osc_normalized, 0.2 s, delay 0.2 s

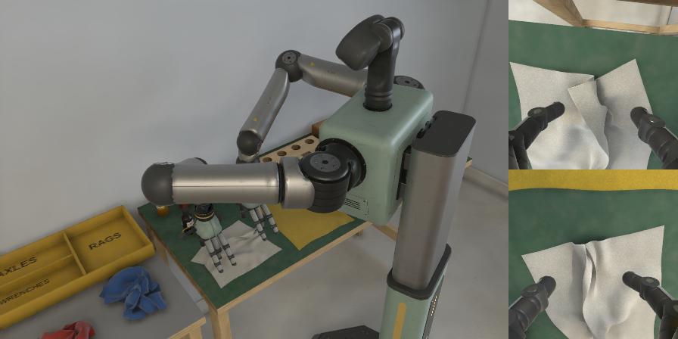R 426 55 76, -1 2 -100, -95 32 1, 71, tips 0 -50 145, 23 103 129, 0 39 147, -23 100 131. L 474 221 54, 0 0 -100, 95 -32 -1, 70, tips 0 49 145, 23 -100 131, 0 -38 147, -23 -103 129. Base. Camera -297 955 1083, 51 -65 -57, -81 -58 -6

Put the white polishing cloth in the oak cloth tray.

[0.005, -0.002, -0.027, -0.003, 0.003, -0.015, 0.20, 0.000, 0.005, 0.000, 0.000, -0.013, 0.013, 0.000, -0.083, -0.012, 0.000, 0.000, 0.000, -0.004, 0.021, -0.003, 0.000, 0.000, 0.000, 0.14, 0.000, 0.013, 0.000, 0.000, 0.000, 0.000, 0.000, 0.043, -0.006, 0.000, 0.000, 0.000, 0.000, 0.000, 0.000]
